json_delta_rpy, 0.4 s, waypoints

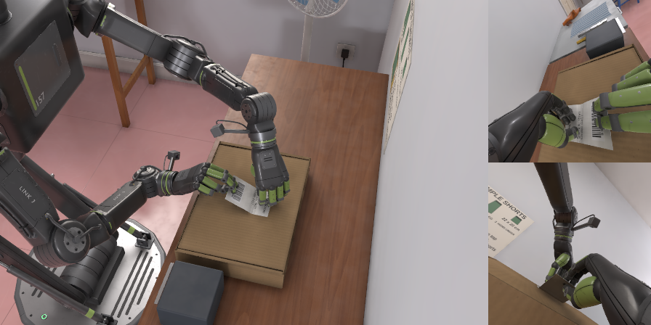R 511 1 93, 94 -4 -33, 33 -2 94, 0, tips 16 43 122, 23 54 124, 6 55 124, -10 43 56, -22 42 51. L 585 11 76, -2 5 -100, -50 87 6, 10, tips 16 -34 124, 21 -59 126, 4 -60 125, -13 -60 122, -28 -62 109. Base. Camera 734 -757 1041, -17 66 -73, 97 25 0

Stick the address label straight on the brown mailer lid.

{"right": {"position": {"x": 0.1, "y": 0.0, "z": 0.3}, "grip": 0.01, "thumb": {"thumb_x": 0.7, "thumb_y": 5.2, "thumb_z": -2.2}, "index": {"index_x": -0.7, "index_y": -3.4, "index_z": -1.2}, "middle": {"middle_x": 0.6, "middle_y": -2.4, "middle_z": -1.3}, "ring": {"ring_x": -0.5, "ring_y": -0.5, "ring_z": -0.4}, "little": {"little_x": 0.4, "little_y": 0.0, "little_z": 0.0}}, "left": {"position": {"x": -0.1, "y": -0.2, "z": -5.9}, "rotation": {"roll": 0.1, "pitch": 0.0, "yaw": 0.0}, "thumb": {"thumb_x": -0.1, "thumb_y": -0.2, "thumb_z": 0.0}, "index": {"index_x": -0.5, "index_y": -0.5, "index_z": 0.1}, "middle": {"middle_x": -0.1, "middle_y": 0.5, "middle_z": 0.3}, "ring": {"ring_x": 0.0, "ring_y": 0.1, "ring_z": 0.0}, "little": {"little_x": 0.1, "little_y": -0.4, "little_z": 0.0}}, "base": {"forward": -0.2, "left": 0.1, "turn_left": 0.0}}
